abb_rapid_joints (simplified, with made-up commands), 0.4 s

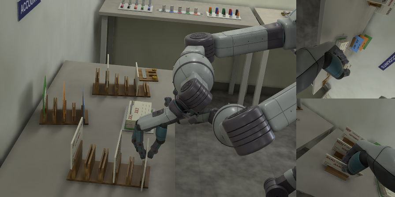R joints 108 -9 -90 81 36 -90 91, 710 359 100, 9 1 -100, 100 -1 9, 2, tips 21 44 154, 34 66 155, 9 67 155. L joints 106 43 -120 132 -37 -71 -93, 625 2 142, 66 -59 46, -60 -5 80, 22, tips 21 -37 153, 29 -79 154, 6 -79 155. Torso joints 406. Base. Camera 710 1671 907, 1 -91 -42, -100 -5 8
T_ROB_R: MoveAbsJ [108.3,-8.5,-89.7,81.3,36.5,-89.8,90.6], v10, fine, tool0;
T_ROB_R: g_MoveTo 2.1;
T_ROB_R: Set_thumb [21.3,43.9,153.9];
T_ROB_R: Set_index [34.2,66.2,155.2];
T_ROB_R: Set_middle [9.1,66.5,154.8];
T_ROB_L: MoveAbsJ [105.5,43.2,-120.5,132.0,-37.0,-71.0,-93.2], v10, fine, tool0;
T_ROB_L: g_MoveTo 22.1;
T_ROB_L: Set_thumb [21.3,-36.7,153.0];
T_ROB_L: Set_index [29.3,-79.4,154.2];
T_ROB_L: Set_middle [5.8,-79.0,154.9];
Set_torso [406.5];
Set_base [0.0,0.0,0.0];

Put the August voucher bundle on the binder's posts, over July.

T_ROB_R: MoveAbsJ [110.8,-7.4,-88.2,83.4,38.5,-91.9,89.8], v100, fine, tool0;
T_ROB_R: g_MoveTo 0.0;
T_ROB_R: Set_thumb [26.2,80.9,135.7];
T_ROB_R: Set_index [30.0,49.8,146.9];
T_ROB_R: Set_middle [7.3,50.3,145.1];
T_ROB_L: g_MoveTo 22.4;
T_ROB_L: Set_thumb [21.3,-36.8,153.0];
T_ROB_L: Set_index [29.3,-79.2,154.1];
T_ROB_L: Set_middle [5.8,-79.1,154.9];
Set_base [0.0,0.1,0.0];
